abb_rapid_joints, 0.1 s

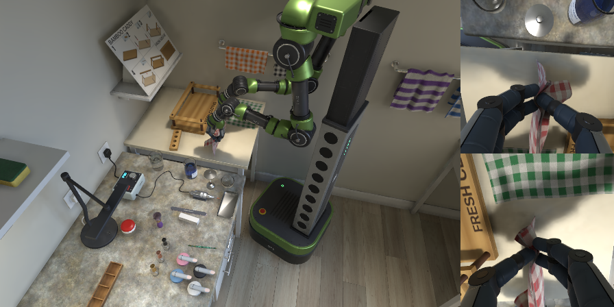R joints -46 9 89 -19 -60 -152, 463 122 113, 3 1 -100, -93 -36 -3, 0, tips 0 -10 144, 12 3 146, -12 2 146. L joints 10 -21 119 -9 -58 -167, 399 291 115, 3 1 -100, 93 36 3, 0, tips 0 7 144, 12 -6 146, -12 -4 146. Torso joints 745. Base. Camera -340 1166 1219, 41 -55 -73, -80 -60 0
T_ROB_R: MoveAbsJ [-45.5,9.0,89.2,-18.6,-60.2,-152.1], vmax, fine, tool0;
T_ROB_R: g_MoveTo 0.0;
T_ROB_R: Set_thumb [0.0,-10.4,144.2];
T_ROB_R: Set_index [11.5,2.6,146.1];
T_ROB_R: Set_middle [-11.5,2.3,146.1];
T_ROB_L: MoveAbsJ [9.7,-20.5,119.1,-8.9,-57.6,-166.6], vmax, fine, tool0;
T_ROB_L: g_MoveTo 0.0;
T_ROB_L: Set_thumb [0.0,7.3,144.3];
T_ROB_L: Set_index [11.5,-5.5,145.7];
T_ROB_L: Set_middle [-11.5,-4.4,146.0];
Set_torso [745.5];
Set_base [0.0,0.0,0.0];

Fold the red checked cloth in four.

T_ROB_R: MoveAbsJ [-45.1,10.1,91.2,-17.9,-62.4,-153.5], vmax, fine, tool0;
T_ROB_R: g_MoveTo 0.2;
T_ROB_R: Set_thumb [0.0,16.8,128.0];
T_ROB_R: Set_index [11.5,-18.8,133.9];
T_ROB_R: Set_middle [-11.5,-19.6,133.1];
T_ROB_L: MoveAbsJ [9.8,-19.3,121.6,-9.0,-60.5,-167.3], vmax, fine, tool0;
T_ROB_L: Set_thumb [0.0,-19.4,127.4];
T_ROB_L: Set_index [11.5,15.2,134.4];
T_ROB_L: Set_middle [-11.5,17.3,133.9];
Set_base [-0.1,0.0,0.0];
